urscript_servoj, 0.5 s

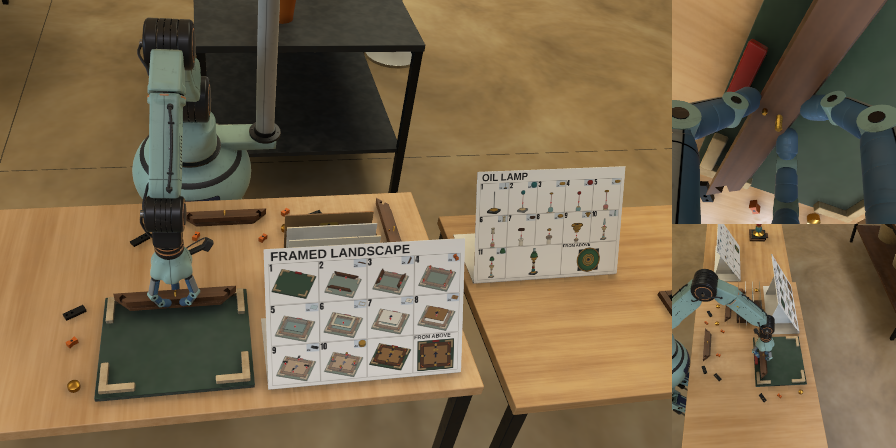R joints 5 27 102 1 44 -5, 473 -42 55, -2 0 -100, 100 -1 -2, 30, tips 0 -28 146, 17 13 144, -16 13 144. Torso joints 266. Base. Camera 1522 48 1221, -72 18 -67, 17 98 8
servoj([0.0851, 0.4690, 1.7820, 0.0175, 0.7681, -0.0899])
rq_move(201)
set_thumb([0.000, -0.028, 0.146])
set_index([0.017, 0.013, 0.144])
set_middle([-0.016, 0.013, 0.144])
set_torso([0.266])
set_base([0.000, 0.000, 0.0000])

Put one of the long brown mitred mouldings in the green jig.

servoj([0.0808, 0.5454, 1.6918, 0.0009, 0.8741, -0.0744])
rq_move(227)
set_thumb([0.000, -0.019, 0.143])
set_index([0.013, 0.007, 0.142])
set_middle([-0.013, 0.007, 0.142])
set_base([0.000, 0.000, -0.0001])
